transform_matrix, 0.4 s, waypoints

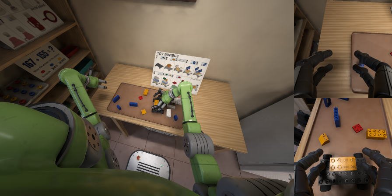R 508 61 68, -7 62 -78, 99 10 0, 87, tips 18 -52 147, 18 51 147, -18 52 146, -18 -52 147. L 490 475 171, 57 2 -82, 3 -100 0, 48, tips 18 32 147, 18 -32 147, -18 -32 147, -18 32 147. Base. Head 15 56. Camera 102 21 715, 54 15 -83, 26 -96 0
right matrix: -0.079 0.995 -0.068 0.508 0.774 0.104 0.624 0.061 0.628 -0.003 -0.778 0.068; gripper: 0.087; thumb: 0.018 -0.052 0.147; index: 0.018 0.051 0.147; middle: -0.018 0.052 0.146; ring: -0.018 -0.052 0.147
left matrix: 0.818 0.034 0.575 0.490 0.027 -0.999 0.021 0.475 0.575 -0.001 -0.818 0.171; gripper: 0.048; thumb: 0.018 0.032 0.147; index: 0.018 -0.032 0.147; middle: -0.018 -0.032 0.147; ring: -0.018 0.032 0.147
base: 0.000 0.000 0.000
head: 0.266 0.970

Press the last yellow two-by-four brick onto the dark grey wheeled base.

right matrix: 0.256 0.947 0.192 0.534 0.752 -0.320 0.576 -0.036 0.607 -0.003 -0.795 0.160
left matrix: 0.751 -0.401 0.524 0.528 -0.330 -0.916 -0.227 0.386 0.571 -0.002 -0.821 0.149; gripper: 0.077; thumb: 0.018 0.046 0.147; index: 0.018 -0.047 0.147; middle: -0.018 -0.047 0.147; ring: -0.018 0.047 0.147
head: 0.267 0.970
